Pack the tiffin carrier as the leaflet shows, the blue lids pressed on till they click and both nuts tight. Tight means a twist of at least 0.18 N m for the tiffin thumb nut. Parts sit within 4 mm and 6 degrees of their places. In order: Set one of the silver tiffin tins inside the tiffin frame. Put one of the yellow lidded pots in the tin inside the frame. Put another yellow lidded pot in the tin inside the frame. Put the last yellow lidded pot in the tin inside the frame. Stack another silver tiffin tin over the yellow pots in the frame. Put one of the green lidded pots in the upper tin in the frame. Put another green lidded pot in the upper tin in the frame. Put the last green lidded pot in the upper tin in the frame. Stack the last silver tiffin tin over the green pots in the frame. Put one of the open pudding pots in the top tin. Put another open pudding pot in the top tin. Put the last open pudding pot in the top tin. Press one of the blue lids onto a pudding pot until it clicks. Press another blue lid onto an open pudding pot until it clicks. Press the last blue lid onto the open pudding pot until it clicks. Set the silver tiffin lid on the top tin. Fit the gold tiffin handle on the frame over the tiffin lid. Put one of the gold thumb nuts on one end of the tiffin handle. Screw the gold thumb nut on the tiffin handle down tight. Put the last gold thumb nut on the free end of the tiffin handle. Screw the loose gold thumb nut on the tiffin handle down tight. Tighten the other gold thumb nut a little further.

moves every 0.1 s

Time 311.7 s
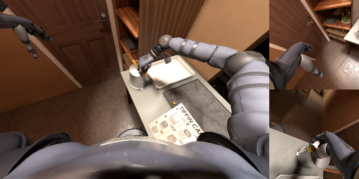C560 R514619352500600499402500480005t501532624i531558625m507545569r490542562l478540556e595558310 L398560340500600500501500400096t515512623i521394624m504394625r487393622l472396602e362554257

Rt510512499i493488497
Rt510508499i494491497
Rt510507499i494491497
Rt511508498i494491496
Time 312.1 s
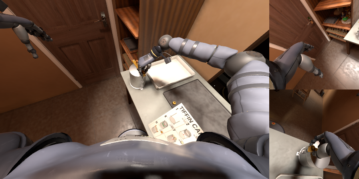C560 R513618352500600499402500480005t504532625i527558626m507545569r490542562l478540556e595558310 L398560340500600500501500400096t515512623i521394624m504394625r487393622l472396602e362554257

Rt512508498i494491496
Rt512509497i493491495
Rt512510497
Rt511512496i494489495
